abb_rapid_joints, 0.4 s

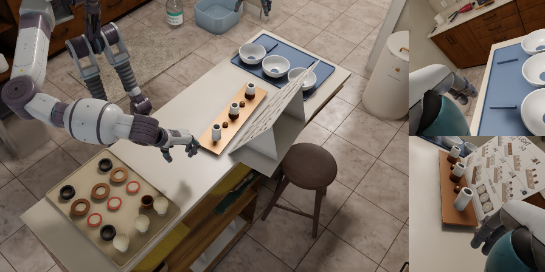R joints 96 37 -74 76 103 -66 -46, 822 -113 111, -1 1 -100, 21 98 0, 55, tips 21 20 153, 34 95 155, 9 96 155. L joints 116 120 -93 137 56 -76 67, 382 612 194, 1 0 -100, -70 -71 0, 119, tips 22 14 152, 34 -130 153, 9 -130 155. Torso joints 489. Camera 1558 -551 1267, -50 38 -78, 60 80 0
T_ROB_R: MoveAbsJ [96.5,36.9,-74.5,76.2,102.6,-65.6,-45.7], vmax, fine, tool0;
T_ROB_R: g_MoveTo 54.9;
T_ROB_R: Set_thumb [21.4,20.3,153.3];
T_ROB_R: Set_index [33.8,95.4,155.0];
T_ROB_R: Set_middle [8.9,95.8,154.6];
T_ROB_L: MoveAbsJ [116.5,119.5,-92.9,137.2,55.9,-75.9,66.6], vmax, fine, tool0;
T_ROB_L: g_MoveTo 119.0;
T_ROB_L: Set_thumb [21.9,13.5,151.6];
T_ROB_L: Set_index [33.9,-130.1,153.4];
T_ROB_L: Set_middle [8.7,-129.8,154.8];
Set_torso [488.8];

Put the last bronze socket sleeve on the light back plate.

T_ROB_R: MoveAbsJ [96.3,38.6,-72.3,65.2,107.9,-72.9,-61.0], vmax, fine, tool0;
T_ROB_R: g_MoveTo 55.0;
T_ROB_R: Set_thumb [21.5,20.3,153.3];
T_ROB_R: Set_index [33.9,95.2,155.0];
T_ROB_R: Set_middle [8.8,96.2,154.5];
T_ROB_L: MoveAbsJ [116.5,119.5,-92.9,137.1,55.9,-75.9,66.6], vmax, fine, tool0;
T_ROB_L: Set_thumb [21.8,13.6,151.5];
T_ROB_L: Set_index [33.1,-129.6,153.3];
T_ROB_L: Set_middle [8.7,-129.9,154.8];
